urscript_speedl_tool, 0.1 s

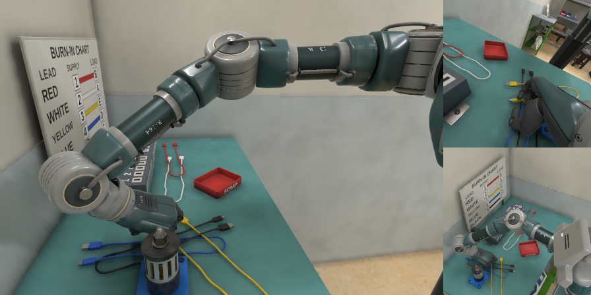R -120 360 408, -11 94 33, 95 0 32, 10, tips 18 29 107, 18 65 108, 6 43 74, -10 40 66, -21 39 60. Base. Camera 1194, 2 39 92, 100 -4 0

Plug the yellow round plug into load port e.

speedl(in_tool([-0.007, 0.029, 0.011, -0.06, -0.04, 0.12]), a=5)
rq_move(231)
set_thumb([0.000, 0.000, 0.000])
set_index([0.000, 0.000, 0.000])
set_middle([0.001, -0.001, 0.013])
set_ring([0.000, 0.000, 0.000])
set_little([0.000, 0.000, 0.000])
set_base([0.000, 0.000, 0.00])
